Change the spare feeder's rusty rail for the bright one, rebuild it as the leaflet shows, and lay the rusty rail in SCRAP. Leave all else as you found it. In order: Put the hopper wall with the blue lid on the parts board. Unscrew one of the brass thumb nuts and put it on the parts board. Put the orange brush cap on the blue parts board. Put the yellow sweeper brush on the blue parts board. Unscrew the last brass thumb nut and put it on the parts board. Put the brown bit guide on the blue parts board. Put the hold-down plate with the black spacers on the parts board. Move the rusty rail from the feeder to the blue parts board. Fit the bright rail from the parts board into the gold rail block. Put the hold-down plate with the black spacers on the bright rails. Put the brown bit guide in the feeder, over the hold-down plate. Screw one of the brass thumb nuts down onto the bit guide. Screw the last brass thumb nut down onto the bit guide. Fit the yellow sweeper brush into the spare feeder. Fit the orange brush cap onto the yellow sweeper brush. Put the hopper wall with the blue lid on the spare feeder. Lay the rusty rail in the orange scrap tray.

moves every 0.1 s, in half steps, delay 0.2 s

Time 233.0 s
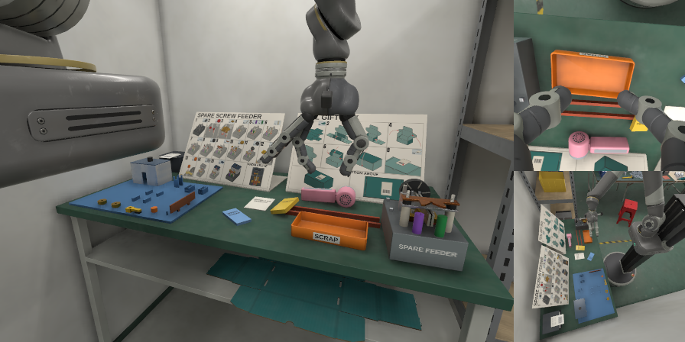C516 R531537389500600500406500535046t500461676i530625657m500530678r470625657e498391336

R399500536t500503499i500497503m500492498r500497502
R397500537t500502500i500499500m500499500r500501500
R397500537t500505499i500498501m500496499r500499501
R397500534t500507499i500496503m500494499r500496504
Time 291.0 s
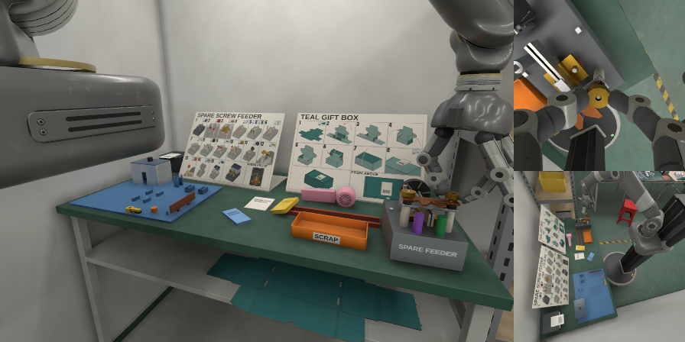C516 R594545368500600500532500405019t500477675i530594677m500519678r470606671e514418361

R500502500499608499500
R500502500497608500500
R499502499499608501500
R500502497500608500500
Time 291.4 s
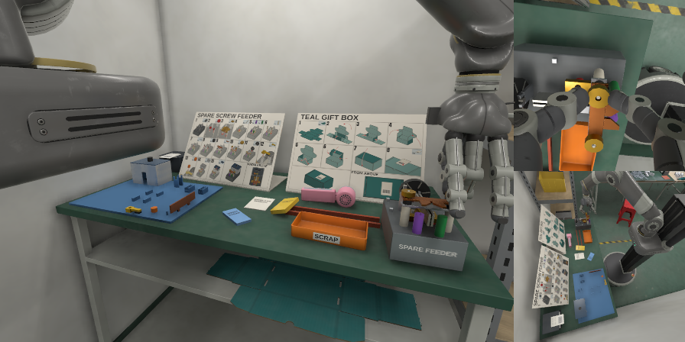C516 R594545368500600500450500413019t500477675i530594677m500519678r470606671e511422370

R499502499500610500500
R499502499500608500500
R500502500499608501500
R500502500499606501500
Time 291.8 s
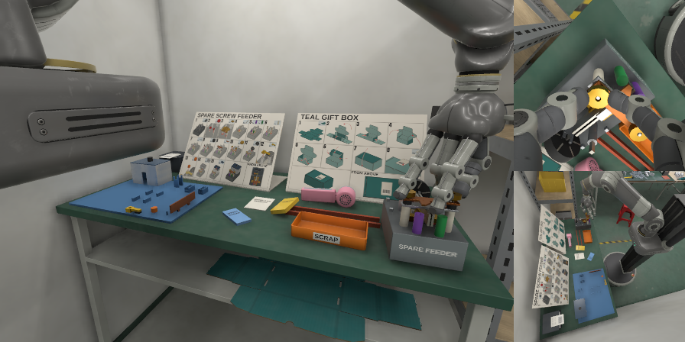C516 R594545368500600501402500480019t500477675i530594677m500519678r470606671e508428379

R500502500499570499500e492520520
R500500497499526499500
hold
hold
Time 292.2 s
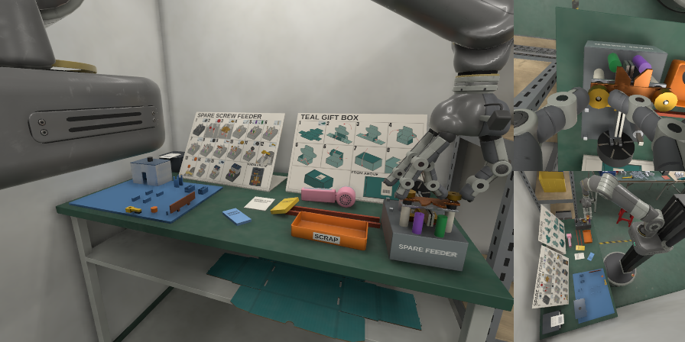C516 R594545368501600500406500533019t500477675i530594677m500519678r470606671e506432384

R499502499500496500500t500509497m500486494r500501499
R500502497500492500500t500504499m500494498r500501500
R501502499499482501500t500499500m500501500
R499502499499468501500t500498500m500502500r500501499
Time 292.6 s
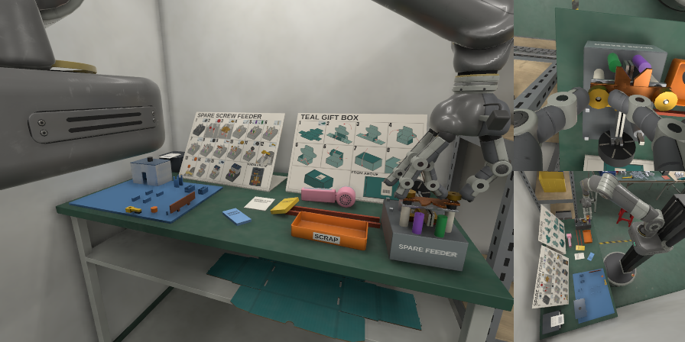C516 R594545368501600500405500531019t500477675i530594677m500520678r470605672e506432383

R499502499500434500500t500497500m500502500
R499500499501402501500t500496500m500503500r500499501
R500498500501388501500r500498502
R500498500500386500500t500498500r500499501
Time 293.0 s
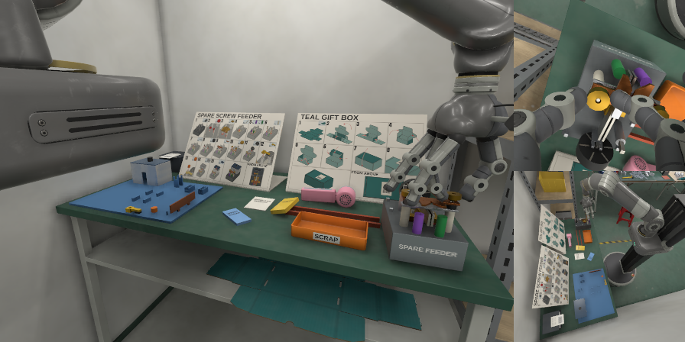C516 R594545368500600500400500493025t500474675i530594677m500522678r470606671e507430381

R500500500500388500500t500499500i500510495m500503500r500507496
R500500500500388500500t500501500i500517491r500513490
R503498500503388500500t500500501i500517490r500512491
R501498499501386501500i500516489r500507495
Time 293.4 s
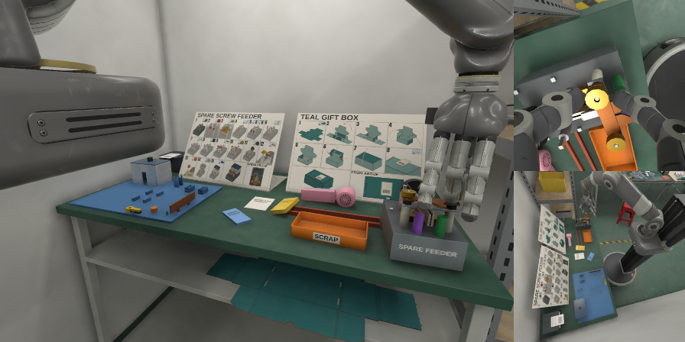C516 R594545368500600499442500419030t500472675i530599675m500525678r470608670e510424372

R501498499500388500500i500514489r500506495
R499500501500388500500i500511491r500510491
R499500501500388500500i500507494r500507494
R500500500501388501500i500504497r500507494
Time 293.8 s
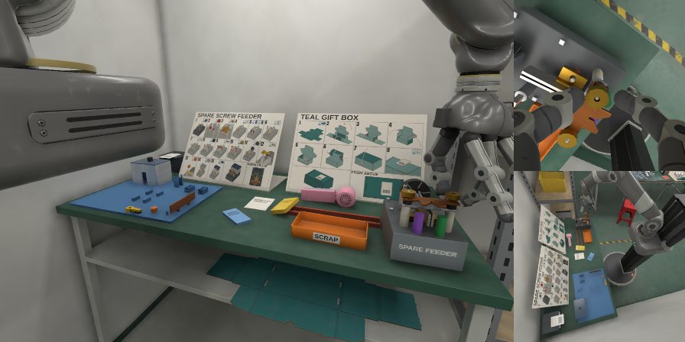C516 R594545368500600500526500403031t500472676i530619662m500526679r470616664e513419363

R503500500501388501500
R501500501500388500500
R499500501500388500500e516492454
R499500501501388501500
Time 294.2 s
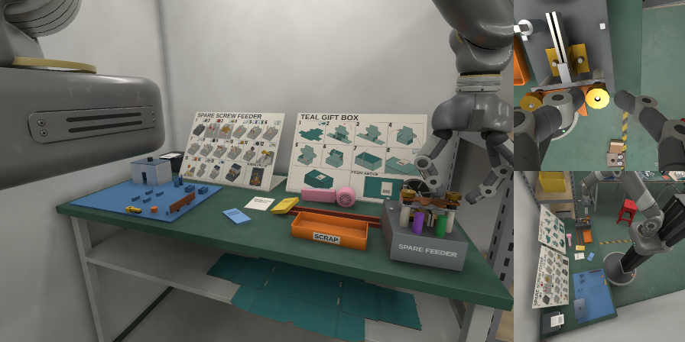C516 R594545368500600500595500469031t500472676i530624657m500526679r470624657e517416353

R501498499501388501500
R500500500500388500500
R499500501500388500500
R497500500500388500500
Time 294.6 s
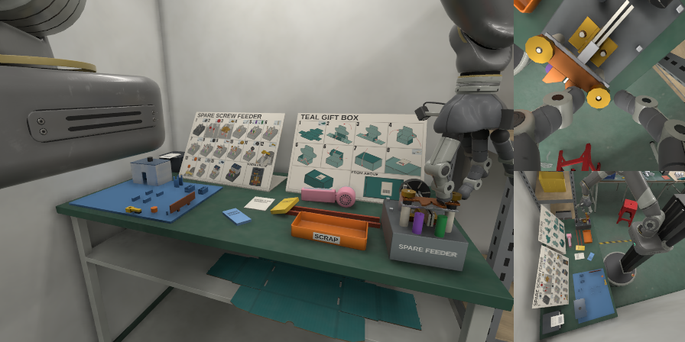C516 R594545368500600500590500544031t500472676i530624657m500526679r470624657e520415345

R499500499500390500500
R500500500500394500500
R500500500500394500500
R500500500500394500500
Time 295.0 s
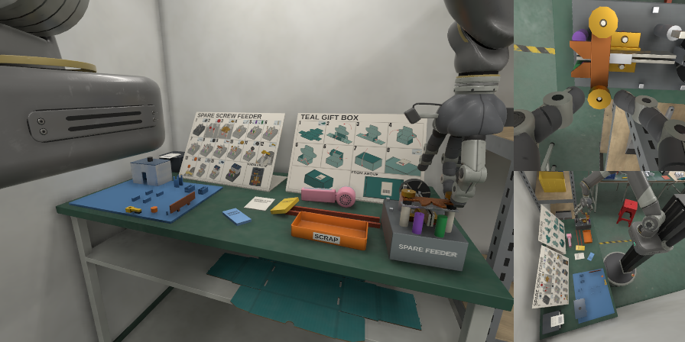C516 R594545368500600500514500599031t500472676i530624657m500526679r470624657e522416335

R499500499500394500500
R497500500500394500500
R499500501500394500500
R500500500500396500500
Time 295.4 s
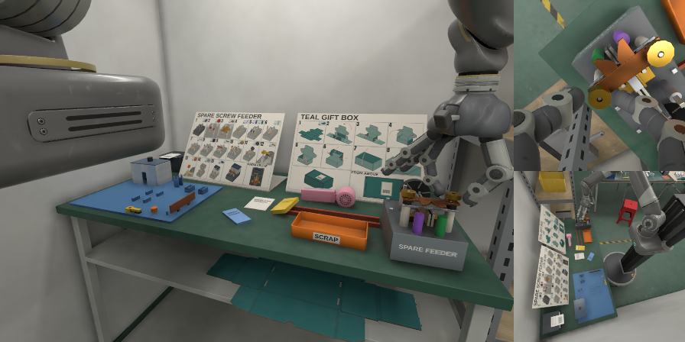C516 R594545368500600500445500583031t500472676i530624657m500526679r470624657e524417330

R501500499500398500500
R499500499499398501500e516524452
R500500500500414500500e519532440
R501500499500456500500
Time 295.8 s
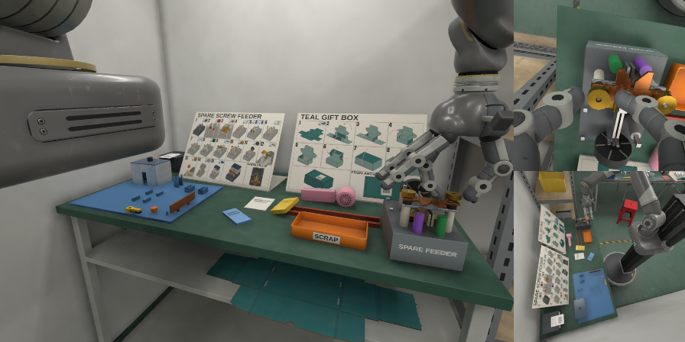C516 R594545368500600500401500517031t500472676i530624657m500526679r470624657e526419324

R500500500
hold
hold
R500500497501504501500t500506500m500494500
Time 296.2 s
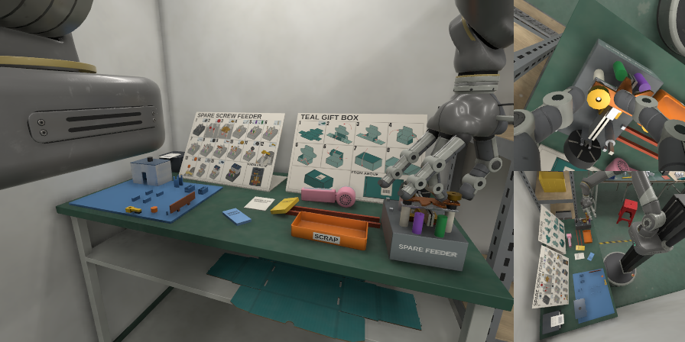C516 R594545368500600499401500487031t500472676i530624657m500526679r470624657e528423316

R500500500501506501500
R499500501500506500500t500506500m500494500
R499500501500506500500t500501500m500494500
R497500500500510500500t500504499m500494498
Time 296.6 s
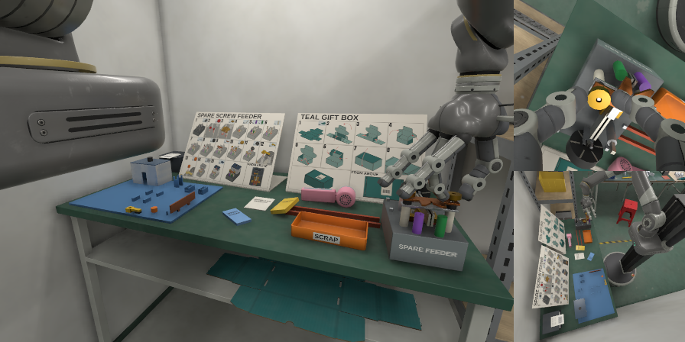C516 R594545368500600500401500490024t500475676i530624657m500522679r470624657e528423316

R497500500500516500500t500508497i500494505m500488495r500494505
R499500501500536500500t500513495i500493506m500483493r500493506
R500500500500558500500t500514495i500492506m500483493r500493506
R500498503500578500500i500492506r500492506e496492513
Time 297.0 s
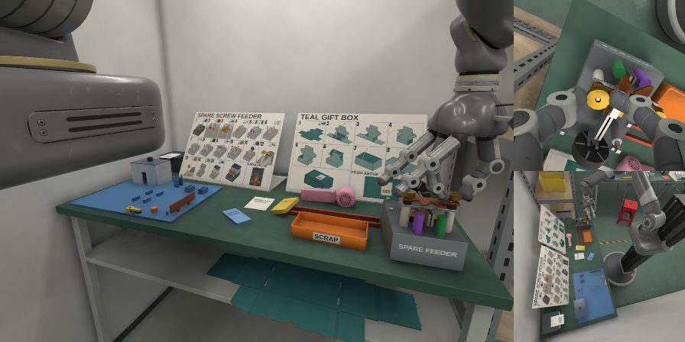C516 R594545368500600500400500507021t500476676i530620661m500520678r470620661e528422317

R500498503500592500500i500492506r500492506
R501500501500600500500t500512496i500492505r500492506
R501498501500604500500i500492505r500492505
R501498501500604500500i500492505r500492505
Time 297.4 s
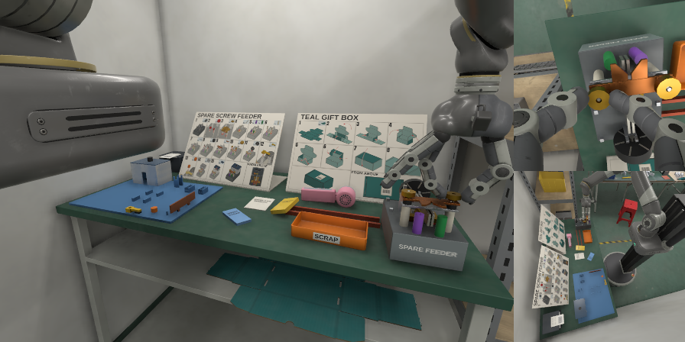C516 R594545368500600500421499561020t500477676i530612667m500520678r470613667e527421320

R501500501499602499500i500492505r500493504
R501498501499604499500i500492505r500493504e493492524
R501498501500604500500i500493504
R501500499500604500500
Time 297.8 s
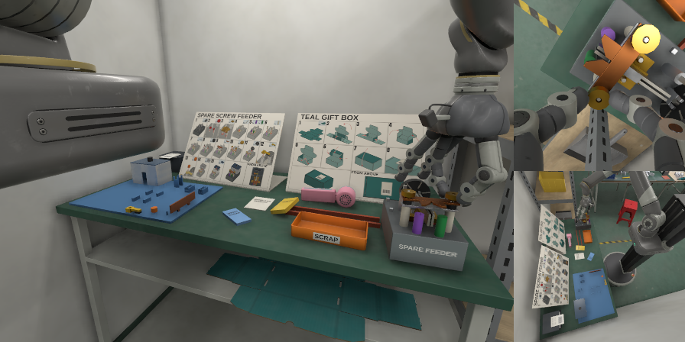C516 R594545368500600500500500600020t500477676i530602673m500520678r470603673e525418328

R501498499500606500500r500497501
R501498499500608500500
R503500497500610500500i500499500r500498501
R503500497500610500500r500496501
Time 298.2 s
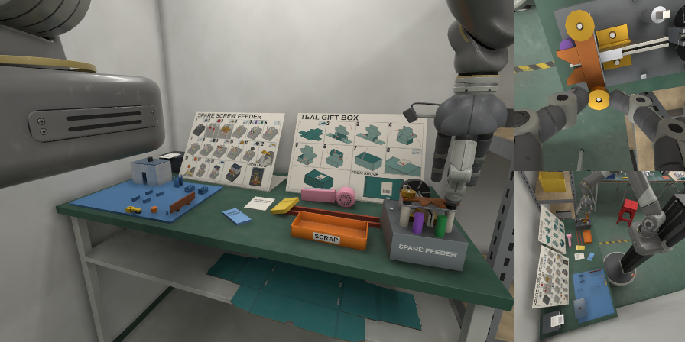C516 R594545368500600500566500575020t500477676i530598676m500520678r470599675e523416332

R500500497500608500500
R500500497500608500500i500498501
R500498497499610501500
R500498497499610501500e489500531
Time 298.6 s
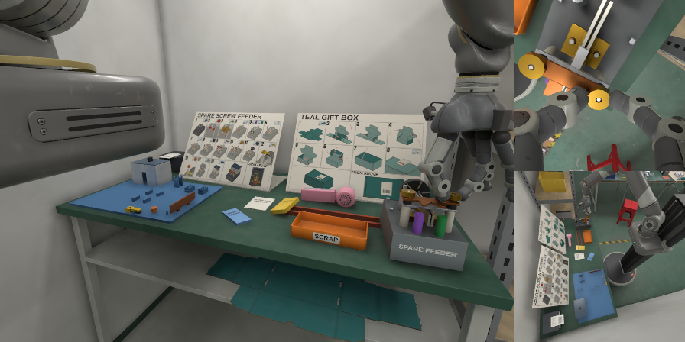C516 R594545368500600501600500500020t500477676i530596676m500520678r470594676e521415340

R499500496500608500500
R499500496500608500500
R497500497500610500500
R497500497497610500500
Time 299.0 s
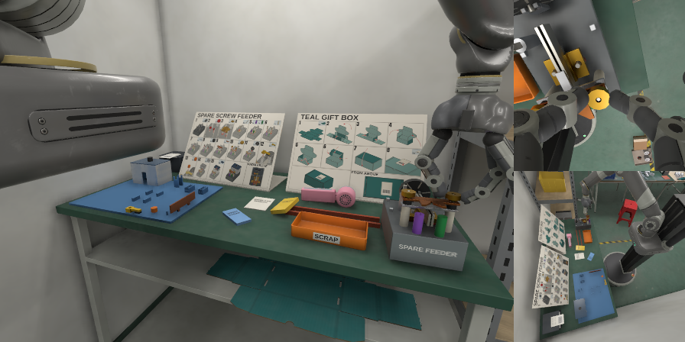C516 R594545368500600501558501418020t500476676i530595677m500520678r470594676e518416350

R497500497499608501500
R497500497500608500500
R496500499500608500500e486508534
R496500499499608501500
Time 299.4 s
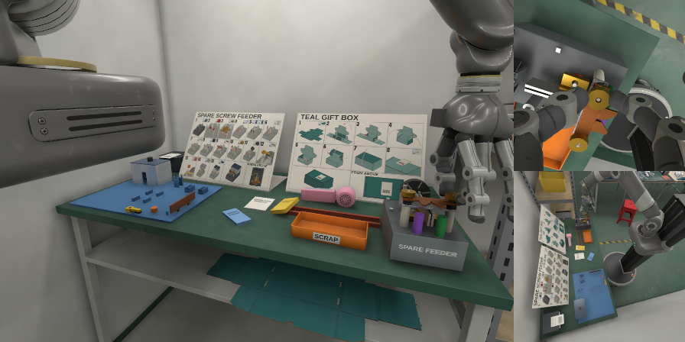C516 R594545368500600501487500401020t500476676i530595677m500519678r470594676e516417357

R497500500499610501500
R497500500499610499500
R497500500499608499500
R497500500500608500500e488522536
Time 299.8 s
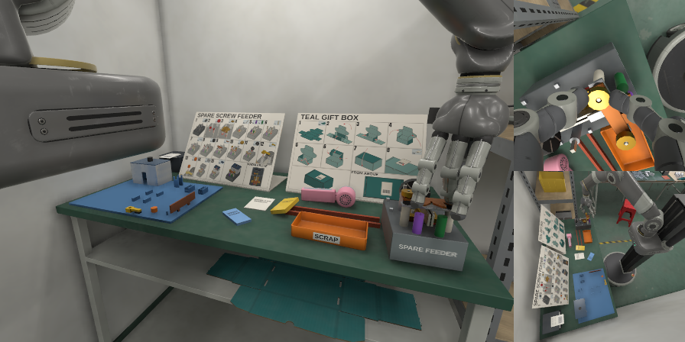C516 R594545368500600500416500445020t500476676i530595677m500520678r470594676e513420366

R499500501500608500500
R499500501500584500500
R500498500499538501500
hold
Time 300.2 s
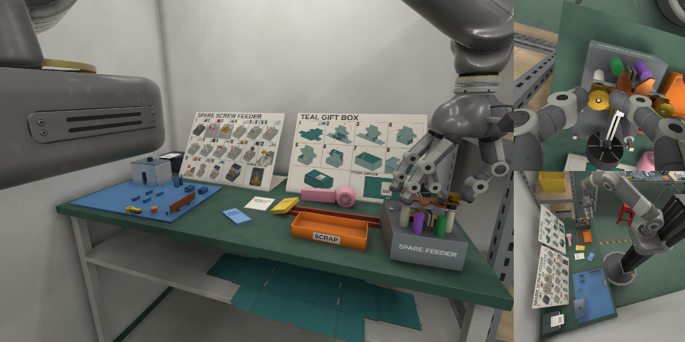C516 R594545368500600500403500524020t500476676i530595677m500520678r470594676e509425375

R500500500500500500500t500511496m500487495
Rt500507497i500499500m500492497r500500501
Rt500506498i500500499m500494498r500501500
R500498500500498500500t500503499i500501500m500496499
R499498501500496500500t500500501i500501500m500499500r500499500
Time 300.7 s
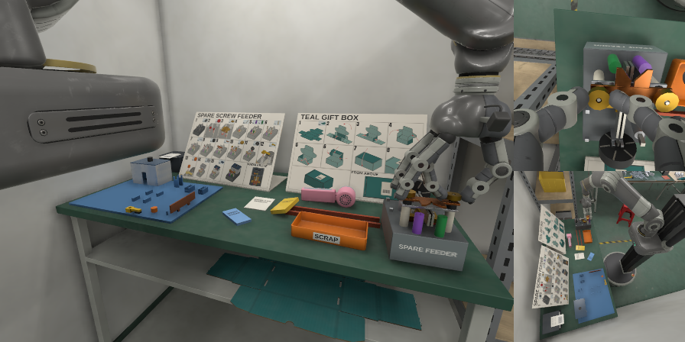C516 R594545368500600500406500533021t500477676i530594677m500520678r470595676e509426376

R499500501500488500500t500498500m500501500e494504509
R500500500500478500500t500497500m500502500
R500500500500452500500t500496499m500503499
R500500497500416500500i500501499m500504500r500502499
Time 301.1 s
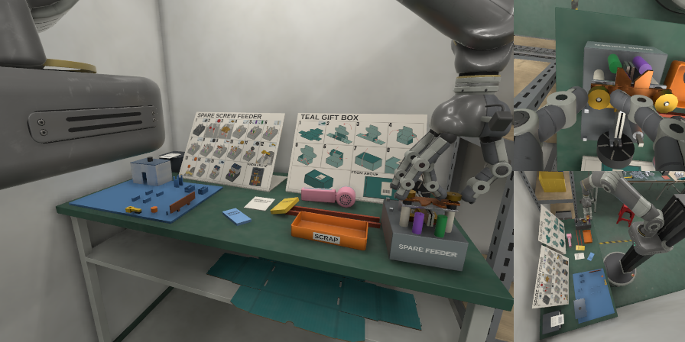C516 R594545368500600500403500526024t500475677i530595677m500522678r470594676e509427377

R500498497500394500500i500514492r500515492
R499500499500388500500t500499500i500517491r500517491
R500500500500388500500i500522486r500521488
R500500500501388501500i500516489r500517488
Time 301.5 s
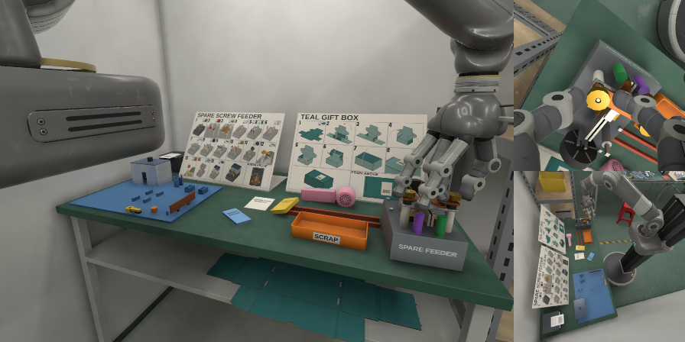C516 R594545368500600500408500461030t500472676i530601673m500525678r470601673e511422370

R501498499501386501500i500511491m500501500r500512491
R501498499501388499500i500507494r500507494
R500498500501388499500i500503497r500504496
R500500500500388500500i500505496r500503498
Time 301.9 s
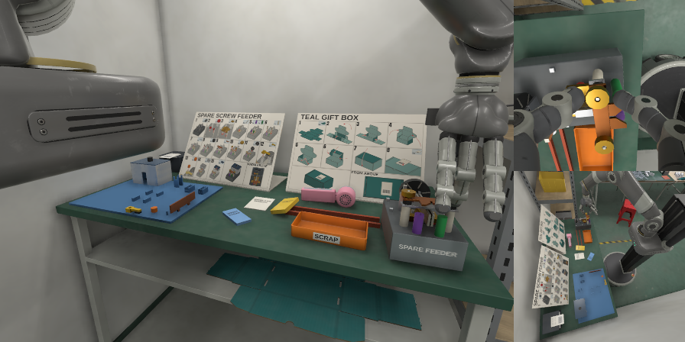C516 R594545368500600500462499408031t500471676i530621660m500526678r470620661e514419363

R501500501500388500500
R501500501501388501500
R500500500501388501500
R500498500500388500500
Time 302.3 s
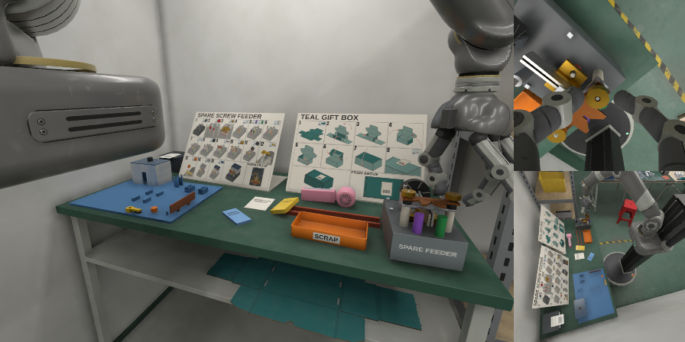C516 R594545368501600500547500412032t500471676i530623659m500526678r470625657e516416355

R500500500500388500500e513498457
R499500501500388500500r500501499
R500500500500388500500
R499498501500388500500
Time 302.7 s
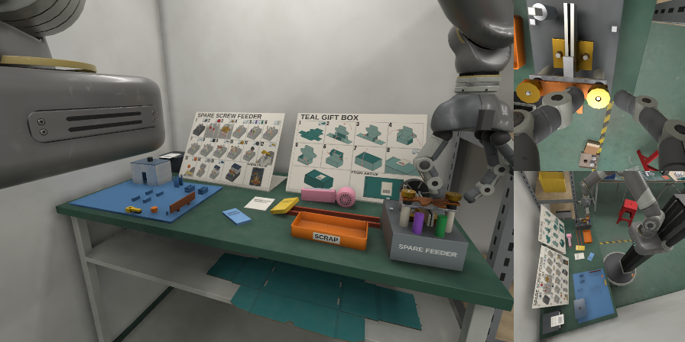C516 R594545368500600500598500480032t500471676i530625657m500526678r470624658e519415345

R499500501500390500500
R500500500500392500500r500502498
R500500500500394500500
R500500500500394500500
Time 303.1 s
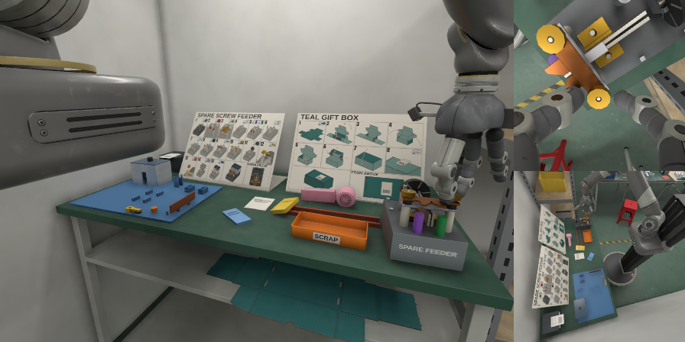C516 R594545368500600500578500562032t500471676i530625657m500526678r470623658e522415338

R497500500500392500500
R497500500500392500500e514510463
R500500500499394501500
R501500499500396500500
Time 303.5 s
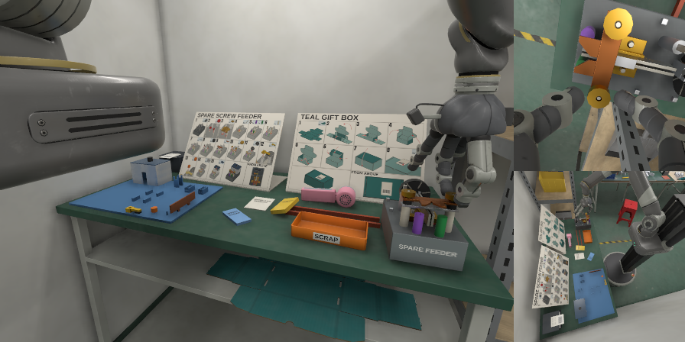C516 R594545368500600500506500600032t500471676i530625657m500526678r470623659e524417330

R500500500500398500500
R499500499500400500500
R499500501500398500500e512520459
R497502500500394500500e521540429
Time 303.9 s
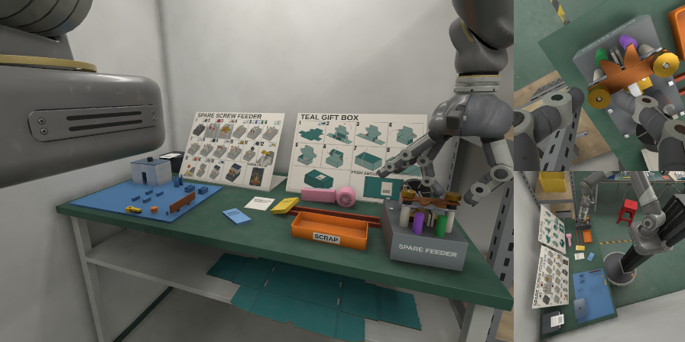C516 R594545368500600500431500573032t500471676i530625657m500526678r470623659e526419323

R500500497500394500500e526558416
R503498497500428500500e517546442
R503500500500474500500
hold
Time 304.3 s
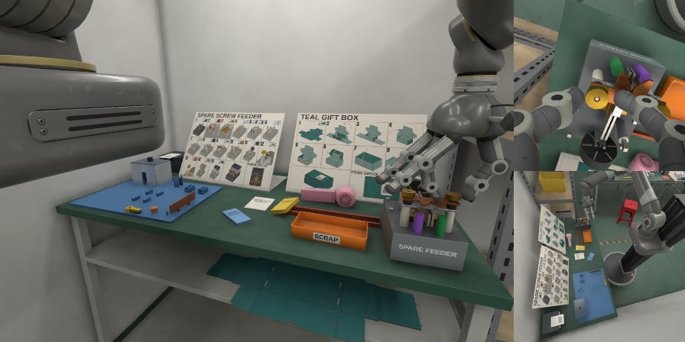C516 R594545368500600500400500493032t500471676i530625657m500526678r470623659e531429307

hold
R499500499500504500500t500502500m500497500r500502498
R500500500501506499500t500505500m500495500
R499500501501506499500m500495500
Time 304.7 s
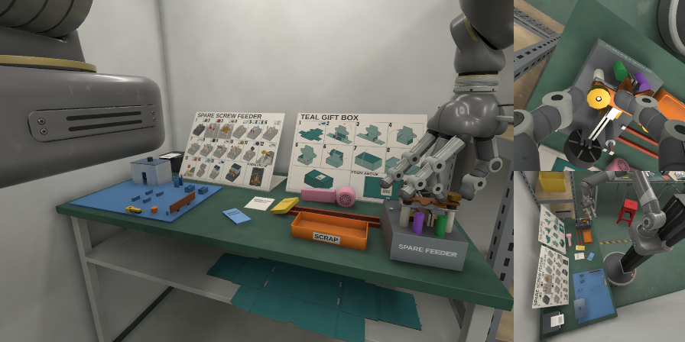C516 R594545368500600500401500487032t500471676i530625657m500526678r470623659e531430307

R499498501500506500500t500505500m500495500
R500498500499510501500t500505500m500495500
R500500500500516500500t500499500m500494500
R500500500500536500500t500504499i500499501m500493498r500502498
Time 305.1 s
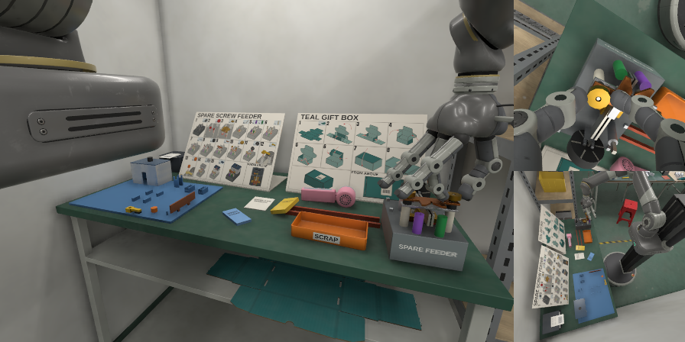C516 R594545368500600500400500492023t500475676i530625657m500521678r470622660e531429307

R499500499500558500500t500508497i500495504m500487495r500498501
R499502501500582500500t500513495i500493506m500483492r500494505e488468541
R499500501500600500500i500493506r500492506e479448577
R501498501500606500500t500513496i500492506m500483493r500494505e479456571
